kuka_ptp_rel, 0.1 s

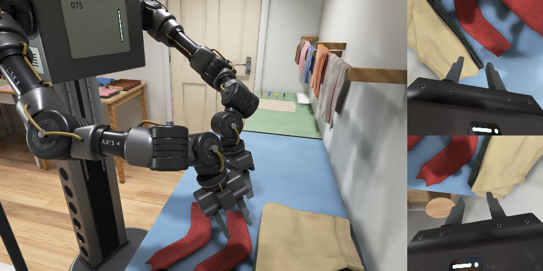R joints 48 7 -37 58 -53 -57 -61, 691 -99 961, 42 14 -90, 50 79 35, 48. L joints 58 6 -69 60 -66 -49 1, 628 66 934, 34 0 -94, -80 52 -29, 48. Torso joints 925. Base. Camera 893 -521 1410, -52 74 -42, 82 58 0

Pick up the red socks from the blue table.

R: PTP_REL {A1 -0.05, A2 0.33, A3 -0.78, A4 -0.29, A5 -2.01, A6 -0.58, A7 -0.86}
R: GRIP(53.7)
L: PTP_REL {A1 0.34, A2 -0.77, A3 -0.87, A4 -1.46, A5 -1.38, A6 0.59, A7 -1.78}
L: GRIP(52.9)
